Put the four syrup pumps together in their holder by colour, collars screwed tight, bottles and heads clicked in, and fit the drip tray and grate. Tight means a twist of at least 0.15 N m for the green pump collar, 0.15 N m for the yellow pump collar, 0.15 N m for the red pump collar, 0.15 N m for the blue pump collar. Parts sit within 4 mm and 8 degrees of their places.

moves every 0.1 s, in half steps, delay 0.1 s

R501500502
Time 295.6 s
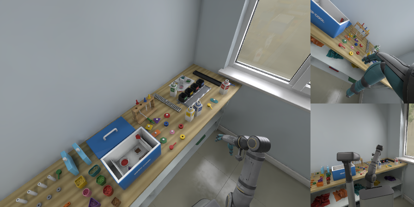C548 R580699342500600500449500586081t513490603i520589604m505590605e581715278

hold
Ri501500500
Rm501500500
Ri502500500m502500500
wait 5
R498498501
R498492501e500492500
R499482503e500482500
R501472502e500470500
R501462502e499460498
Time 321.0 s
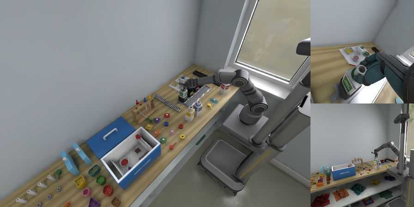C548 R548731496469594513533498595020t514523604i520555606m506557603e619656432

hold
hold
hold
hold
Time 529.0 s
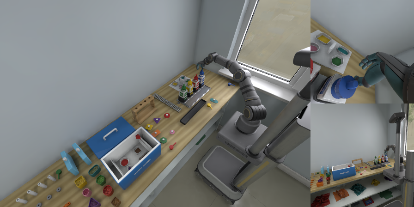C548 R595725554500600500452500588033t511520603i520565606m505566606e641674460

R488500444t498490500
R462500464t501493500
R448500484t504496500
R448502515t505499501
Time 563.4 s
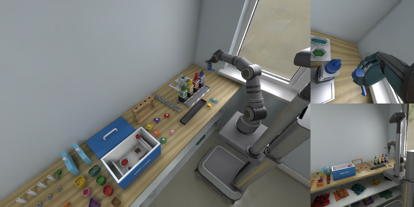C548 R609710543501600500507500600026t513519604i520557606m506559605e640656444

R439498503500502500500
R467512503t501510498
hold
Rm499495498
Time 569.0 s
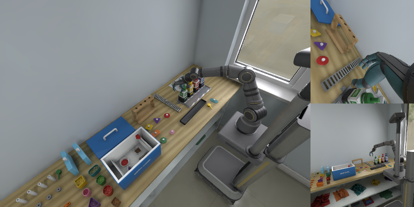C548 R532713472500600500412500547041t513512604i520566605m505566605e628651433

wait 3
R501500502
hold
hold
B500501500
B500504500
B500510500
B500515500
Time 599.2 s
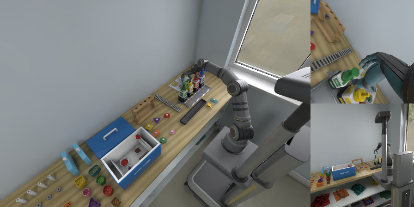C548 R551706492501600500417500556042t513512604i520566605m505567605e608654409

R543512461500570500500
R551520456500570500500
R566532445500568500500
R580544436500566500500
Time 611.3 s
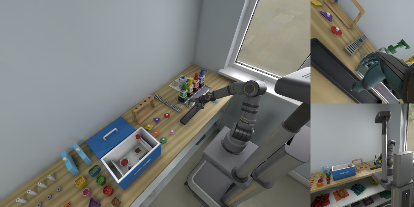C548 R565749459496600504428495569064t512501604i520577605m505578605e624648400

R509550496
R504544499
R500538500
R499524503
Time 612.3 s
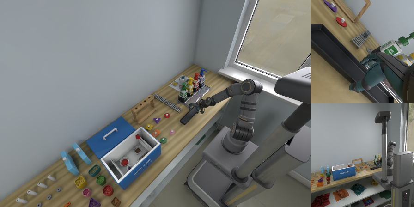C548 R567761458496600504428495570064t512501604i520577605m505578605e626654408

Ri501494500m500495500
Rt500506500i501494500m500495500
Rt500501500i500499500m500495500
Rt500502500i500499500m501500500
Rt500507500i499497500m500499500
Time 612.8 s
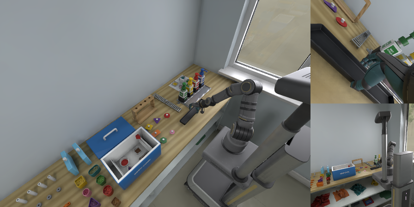C548 R567761458496600504428495570054t513506604i520572605m505572605e626654408

Rt501512500i500495500m500497500
R501496502t501513499i500494500m500495499
R503470507
R509446518497500497500i499493500m500494499
R523442547483502485500
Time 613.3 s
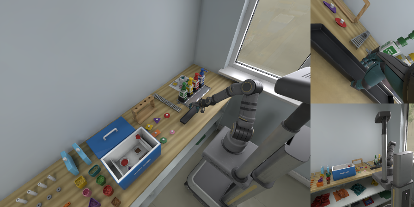C548 R567759459496600504428495570052t513508604i520572605m506572605e626654408

R537454576472502473500
R549466601477502475500
R560476612491502488500
R569486612510504509500
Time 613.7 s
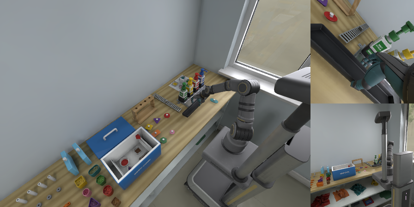C548 R574751471509599491429513570052t513508604i520572605m506572605e620651405

R569494612525504524500
R559498614532504530500
R547500612532502530500
R524506598523502521500
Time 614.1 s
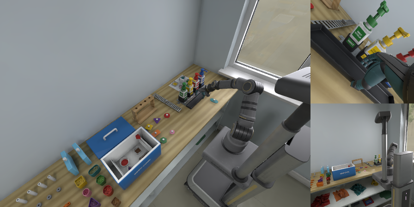C548 R585750492496600503430495571052t513508604i520572605m506572605e632660413

R505510578513502512500
R493510546
R492506523
hold
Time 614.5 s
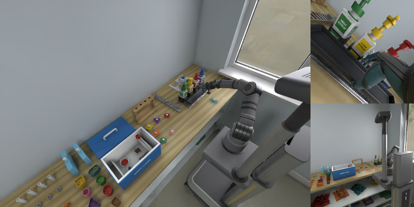C548 R586752504489599511431484571052t513507604i520571605m506572605e639671420

hold
hold
hold
R496512506502500499500
R494524511504500499500
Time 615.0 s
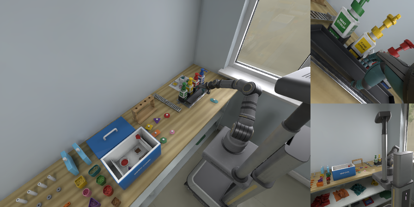C548 R586752505489599511432484571052t513507604i520571605m506572605e638671420

R494532511
R496528506
R492516497
R490508491
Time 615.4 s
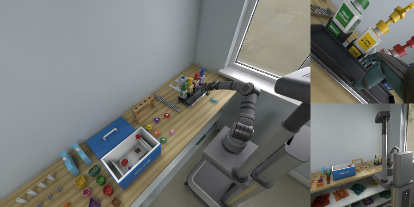C548 R585757507489599513431483571052t513507604i520571605m506572605e638675422

R490506491498500501500
R496508495497500503500
R501508493
R505504491496500501500
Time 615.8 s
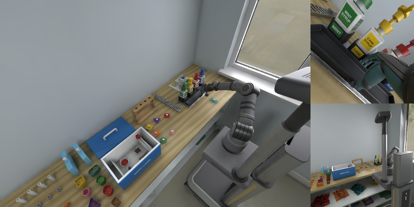C548 R584759505489599512432483571052t512508604i520571605m505572605e638676423

R502504495491500493500
R498506501486498486500
R495504504486498486500
R497502503489500489500
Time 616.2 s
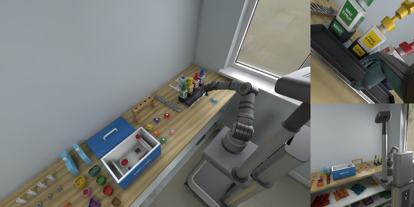C548 R585760505493600507431490572052t512508604i520572605m505572605e635675423

R498500505
R498500505
R500500504
hold
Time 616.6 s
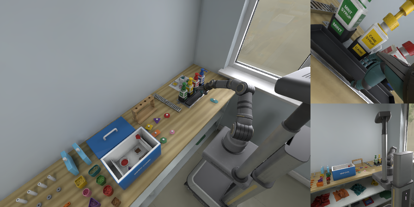C548 R585760506496600503431495572052t513508604i520572605m506572605e631674424

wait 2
Rt500509500i500495500m499496500
R498502501t500503500i500498500m500499500
Rt500499500i500501500m500501500
R500496500t500499500i500502500
R506472493t500498500i500502500m500502500
R517446483t500498500i500503500m500503500
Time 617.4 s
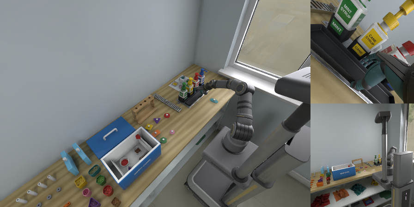C548 R585760506496600503431495572055t513506604i520573605m505573605e630674425

R540434460498500501500t500494500i500505500m500505500
R560438435496498501500t500495500i500503500m500504500
R560442413494498502500t500497500i500502500m500502500
R537446405494498502500
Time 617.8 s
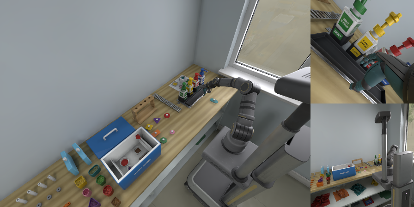C548 R590750500496600503431495572063t513502604i520577605m505577605e635666418

R481458415494498502500
R426474433493496503500
R387486450
R373492458494498502500
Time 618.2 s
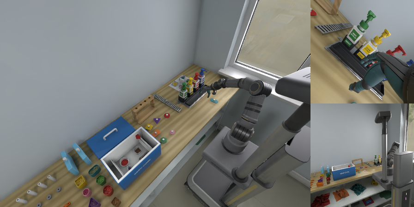C548 R590742485494600500430496571064t513501604i520578605m505578605e637656406

R370494462494498502500
R370494462494498502500
R371494463494498502500
R371494463
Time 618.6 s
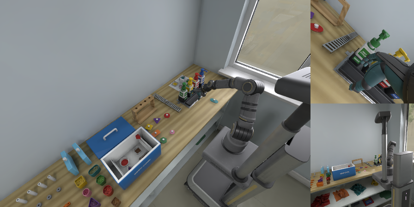C548 R568741478493600496429498570064t513501604i520578605m505578605e625653407

R370494466497498503500
R370494470497498503500
R370500488495498504500
R373506512494498502500
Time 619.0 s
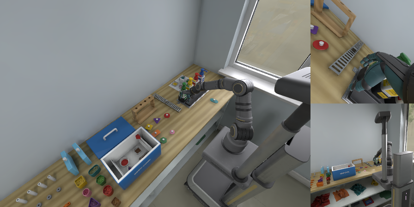C548 R545740472492599494428498570064t513501604i520578605m505578605e611653407

R382512545
R392518569496498501500
R402522584497498503500
R410524588
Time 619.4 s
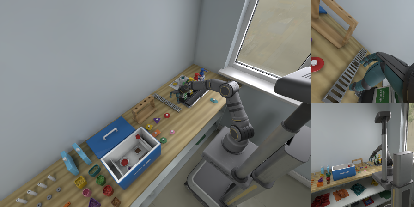C548 R523742477491599490428500569064t513501604i520578605m505578605e597662414

R427524577499500503500
R446524558
R470518533
R489510515501500502500
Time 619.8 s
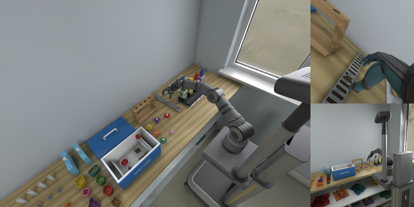C548 R509746491490599488427501569064t513501604i520578605m505578605e584683422

hold
hold
hold
hold
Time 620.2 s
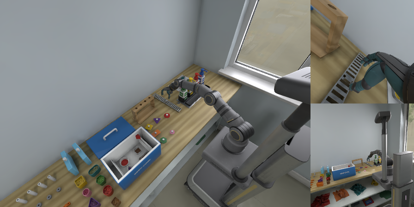C548 R508747492489599489427500569064t513501604i520578605m505578605e583687422

hold
R503498501
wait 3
R506516489t500507500i500494500m500494500
R510534481t500513500i500488500m500489500
R511544478t500513500i500488500m500488500
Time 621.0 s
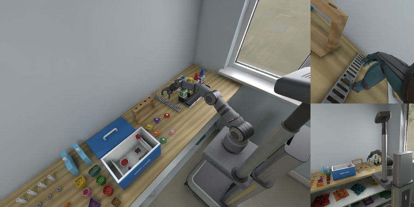C548 R508749492489599489427500569059t513504604i520575605m505575605e583686423

R507544484t500512500i500488500m500488500
R500540489t500510500i500488500m500488500
R497538493t500509500i500495500m500490500
R499524496t500502500i500495500m500495500
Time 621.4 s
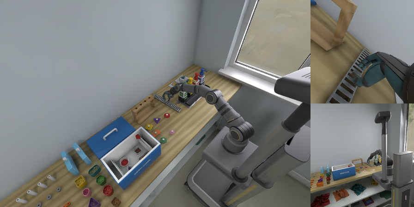C548 R509756489489599489427500569029t513518604i520559605m505560605e585685423

R499512498t500502500i500497500m500497500
Rt500499500i500499500m500499500
R500500500t500505499i500498499m500497499
Rt500503500i500499500m500499500
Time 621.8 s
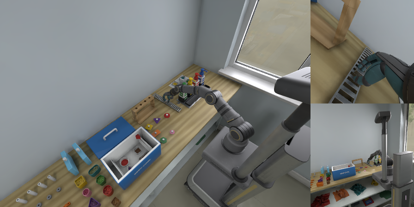C548 R509759489489599489427500569023t513520604i520557605m505556605e584686423

Ri500498500m500499500
Rt500502501i500496501m500496501
Rt500504500i500495500
Rt500504500i500495500m500495500
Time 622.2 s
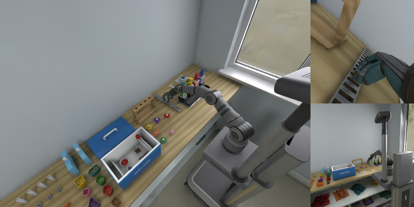C548 R509759489489599489427500569017t513524605i520554606m505553606e584687423

Rt500505500i500494500m500494500
Rt500504500i500495500m500494500
Rt500504500i500494500m500494500
Rt500505500i500494499m500500499
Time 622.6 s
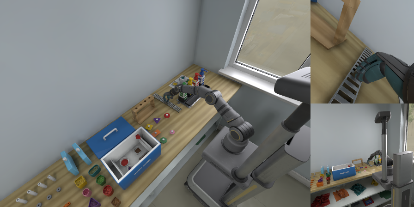C548 R509759489489599489427500569006t513528605i520548606m505547606e584687423

Rt500504499i499498499m500498498
Rt501508497i499497498m500496497
R500494500t501512496i498496498m499494498
R500468500500502500500t501511496
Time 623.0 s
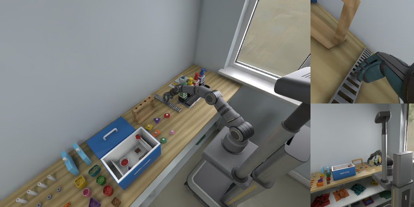C548 R509759489489599489427500569004t513529605i520546605m506546605e584686423

R500434500500506500500i499494498m499494498
R502400499498516501500
R502378499498524501500
R503368501499530503500
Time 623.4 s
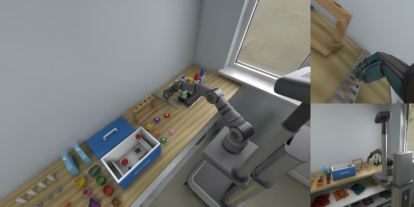C548 R509747489488599489431500573004t513530604i520546605m505546606e584681421

R504364499499532503500
R511366500499536503500
R522368500499540503500
R549384498497546503500
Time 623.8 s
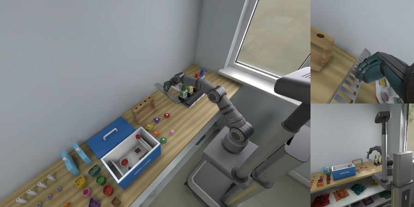C548 R510724489485598491447500585004t513530604i521546605m505546606e583670414

R578404497497552503500
R608432495498556505500
R623454494500558504500
R631470495500558504500
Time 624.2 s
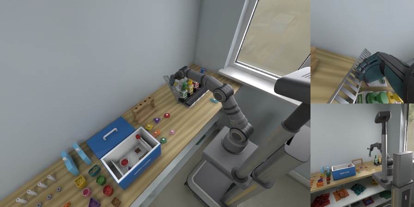C548 R523708488479598495477500597004t513530604i521546605m505546606e587658404

R633476494500556504500
R633480494500556504500
R633480494499556503500
R633480494499556503500
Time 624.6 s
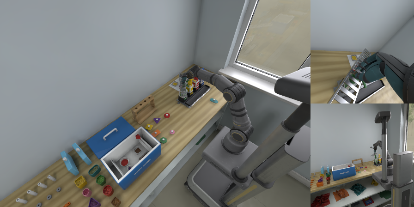C548 R547703487476597503511500599004t513530604i521546605m505546606e595648393

R633478494501556504500
R633480494501556504500
R631482495501556504500
R627500501501554502500
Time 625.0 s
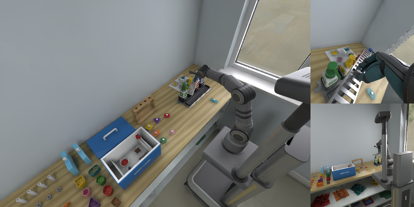C548 R570700486475596512544500590004t513530604i521546605m505546606e602643385

R619524506501552502500
R589562518502540499500
R556594527502526499500
R527616535500514500500
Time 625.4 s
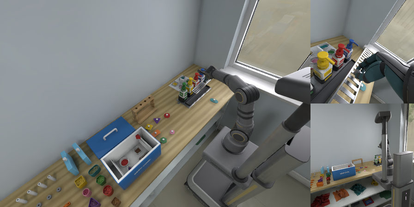C548 R589705488478596520568500573004t513530604i521546605m505546606e605642383

R512624536
R506628536500504500500e453540564
R500626537
R493622542
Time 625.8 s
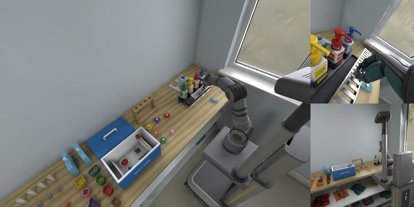C548 R592728494479596521571500570004t513530604i521546605m505546606e597647393

R486612545500502500500
R476586546
R470558542
R474528528
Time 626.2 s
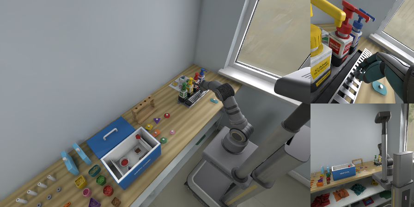C548 R589746502480596521572500569004t513530604i521546605m505546606e589658405

R488510513
hold
hold
hold
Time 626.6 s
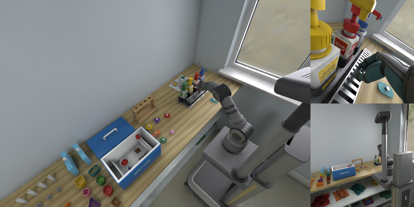C548 R587748504480596521572500569004t513530604i521546605m505546606e587662409

R493502503501500497500
R485506506501500493500
R485512506
R493514505
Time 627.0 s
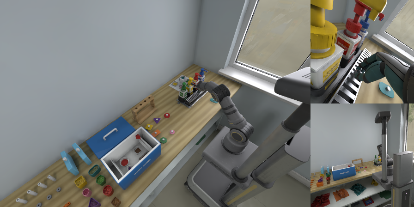C548 R585749505482596521572498569004t513530604i521546605m505546606e586663409

R502512506502500499500
R509506507502500499500
R507504506503500497500
R505504502503500497500
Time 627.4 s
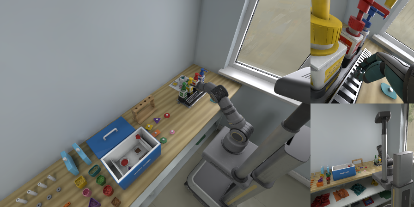C548 R585751506483596522572497569004t513530604i521546605m505546606e584666410

R503504497
R504502494499500498500
R503504497496500495500
R498508501490500491500
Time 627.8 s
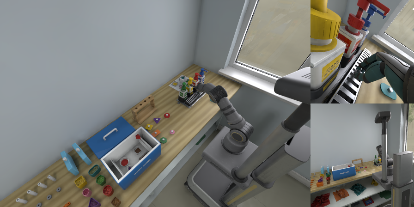C548 R586752506485596523572495569004t513530604i521546605m505546606e583666409

R495514504486500486500
R494516507486500486500
R493518505489500489500
R493514503493500492500
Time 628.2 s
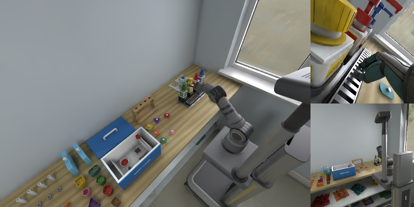C548 R586755506492598516572495570004t513530604i521546605m505546606e583669412

R496508501
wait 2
R500500500t501509497i498496498m500496498
R500502500t500503499i499499499m500499499
Rt500499500i500501500m500501500
R502494499t500499500i501501500m500501500
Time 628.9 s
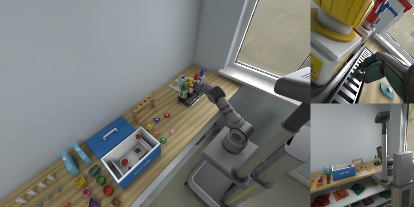C548 R585756506494599513572495570005t513529604i520546605m505546605e582671414

R503468497t500498500i501502500m500502500
R509436490t500498500i500503500m500503500
R527412472t500494500i500507500m500507500
R547402451t500495500i500507500m500508500
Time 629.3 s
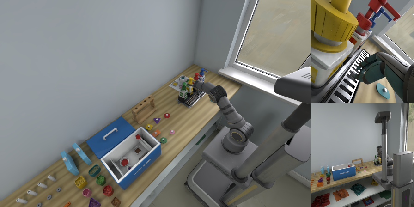C548 R586750505494599513572495570010t513527604i521549605m505549606e583668412

R563406436t500497500i500506500m500506500
R566414433e559420431
R559434442
R545452456
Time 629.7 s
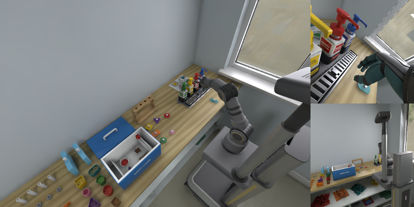C548 R596734494494599514571495570020t513523604i521556605m505556606e591654401

R526472474
hold
hold
hold
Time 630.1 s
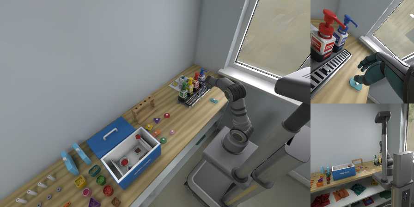C548 R601729490494599513571495570021t513523604i521556605m505556606e597648394

hold
Ri499500500
hold
R498500501
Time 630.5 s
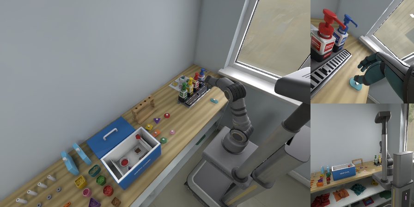C548 R601729490494599513572495570021t513523604i520556605m505556606e597648394

hold
hold
hold
hold
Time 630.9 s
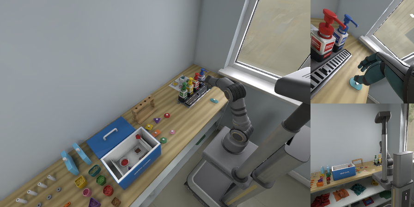C548 R601729490494599513572495570021t513523604i520556605m505556606e597648395

done
